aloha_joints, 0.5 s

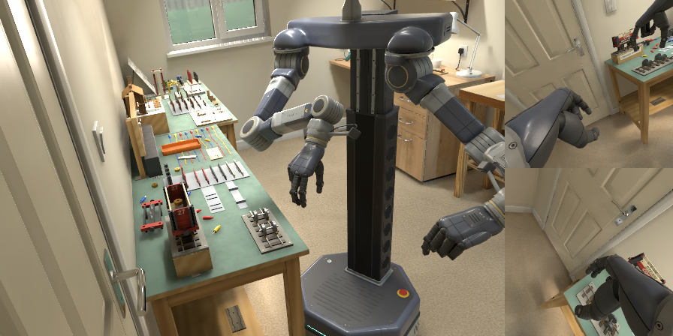R joints -12 57 -64 90 15 -106 75, 443 110 172, 0 0 -100, 100 -4 0, 66, tips 15 6 125, 24 87 126, 7 87 125, -10 41 66, -21 39 60. L joints 81 54 -56 62 96 -89 -58, 451 449 141, 3 -40 -92, -83 51 -25, 18, tips 15 -24 124, 15 -69 125, 6 -43 74, -10 -40 66, -22 -39 60. Torso joints 613. Base. Camera 1193 668 719, -63 -65 -43, -67 73 -11
[1.405, 0.946, -0.972, 1.077, 1.680, -1.551, -1.009, 0.18, 0.015, -0.024, 0.124, 0.015, -0.069, 0.125, 0.006, -0.043, 0.074, -0.010, -0.040, 0.066, -0.022, -0.039, 0.060, -0.201, 0.988, -1.114, 1.563, 0.262, -1.846, 1.315, 0.69, 0.015, 0.006, 0.125, 0.024, 0.087, 0.126, 0.007, 0.087, 0.125, -0.010, 0.041, 0.066, -0.021, 0.039, 0.060, 0.613, 0.000, 0.000, 0.000]

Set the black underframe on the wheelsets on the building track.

[1.406, 0.946, -0.972, 1.078, 1.680, -1.551, -1.008, 0.18, 0.015, -0.024, 0.124, 0.015, -0.070, 0.125, 0.006, -0.043, 0.074, -0.010, -0.040, 0.066, -0.021, -0.039, 0.060, 0.073, 0.971, -1.095, 1.717, 0.289, -1.893, 1.205, 0.71, 0.015, 0.005, 0.125, 0.024, 0.088, 0.126, 0.007, 0.088, 0.125, -0.010, 0.041, 0.066, -0.021, 0.039, 0.059, 0.612, 0.000, 0.000, 0.000]
